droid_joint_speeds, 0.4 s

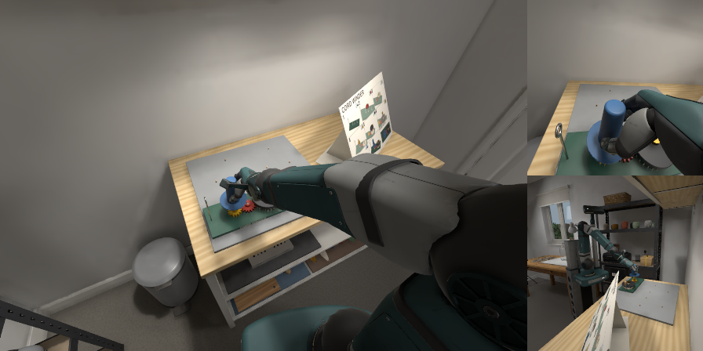R joints -23 -7 139 1 45, 459 204 122, 11 51 -86, 98 -20 0, 31, tips 15 24 124, 24 70 126, 6 71 125. Torso joints 476. Base. Camera 20 164 630, 70 -8 -71, -11 -99 0

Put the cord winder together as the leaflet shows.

[-0.01, 0.00, 0.02, -0.01, 0.00, 0.82, 0.000, 0.000, 0.000, 0.000, 0.000, 0.000, 0.000, 0.000, 0.000, 0.000, 0.000, 0.000, 0.000]
